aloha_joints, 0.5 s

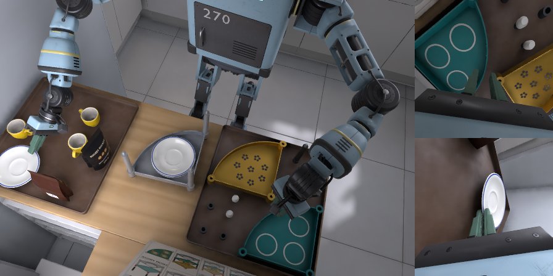R joints 84 48 -117 64 17 -23 9, 652 -481 899, 79 -18 -58, 57 -13 81, 4. L joints 82 47 -85 74 83 -74 -15, 547 345 947, 11 -9 -99, -67 -74 -1, 26. Torso joints 520. Base. Camera 912 201 1931, -46 -13 -88, -37 93 5
[1.424, 0.824, -1.476, 1.298, 1.453, -1.292, -0.260, 0.23, 1.472, 0.829, -2.043, 1.110, 0.304, -0.398, 0.149, 0.04, 0.520, 0.000, 0.000, 0.000]

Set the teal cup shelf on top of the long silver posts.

[1.426, 0.827, -1.475, 1.303, 1.453, -1.293, -0.258, 0.23, 1.612, 0.873, -2.128, 1.215, 0.463, -0.431, 0.034, 0.00, 0.520, 0.000, 0.000, 0.000]
